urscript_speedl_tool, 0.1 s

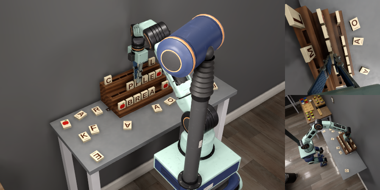R -22 1124 1558, -1 100 0, 61 1 -79, 11. Base. Camera 1245, 0 62 78, 100 0 0

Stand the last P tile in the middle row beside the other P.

speedl(in_tool([0.000, 0.000, 0.000, 0.00, 0.00, 0.00]), a=5)
rq_move(215)
set_base([0.000, 0.000, 0.00])
